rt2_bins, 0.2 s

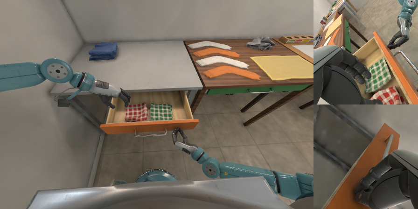R 384 -137 724, 99 1 -14, -1 100 -1, 0, tips 14 41 123, 21 51 125, 4 50 123. L 439 148 918, 1 -9 -100, -14 99 -9, 42, tips 15 -18 124, 21 -75 126, 4 -75 125. Base. Head -3 54. Camera 163 -4 1295, 58 -3 -81, -5 -100 0

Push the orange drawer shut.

0 136 128 128 128 128 128 255 128 128 128 128 128 128 128 128 128 128 128 128 128 128 128 143 128 128 128 128 128 128 128 128 128 128 128 128 128 128
